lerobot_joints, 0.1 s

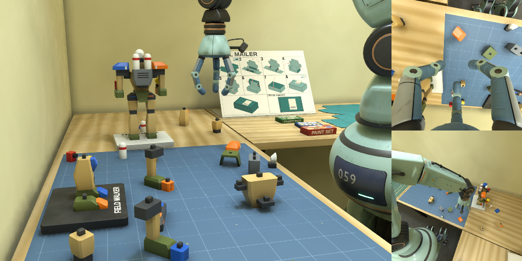R joints 56 14 113 11 48 -116, 232 -349 959, 0 1 -100, 60 80 1, 52, tips 0 -34 147, 30 17 147, -29 17 146. Torso joints 236. Base. Camera 776 585 1099, -45 -86 -23, -89 46 0
{"j1.pos": 55.6, "j2.pos": 14.1, "j3.pos": 113.4, "j4.pos": 11.1, "j5.pos": 48.0, "j6.pos": -116.0, "grip.pos": 36, "thumb_x.pos": 0.0, "thumb_y.pos": -33.6, "thumb_z.pos": 146.7, "index_x.pos": 29.9, "index_y.pos": 16.8, "index_z.pos": 147.0, "middle_x.pos": -29.2, "middle_y.pos": 17.1, "middle_z.pos": 146.4, "t1.pos": 235.8, "forward.pos": 0.0, "left.pos": 0.0, "turn_left.pos": 0.0}

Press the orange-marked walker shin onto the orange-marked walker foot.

{"j1.pos": 61.8, "j2.pos": 19.3, "j3.pos": 107.9, "j4.pos": 11.0, "j5.pos": 49.0, "j6.pos": -126.5, "grip.pos": 37, "thumb_x.pos": 0.0, "thumb_y.pos": -34.4, "thumb_z.pos": 146.3, "index_x.pos": 29.8, "index_y.pos": 16.8, "index_z.pos": 147.0, "middle_x.pos": -29.5, "middle_y.pos": 17.2, "middle_z.pos": 146.0, "t1.pos": 235.8, "forward.pos": 0.1, "left.pos": 0.2, "turn_left.pos": 0.0}
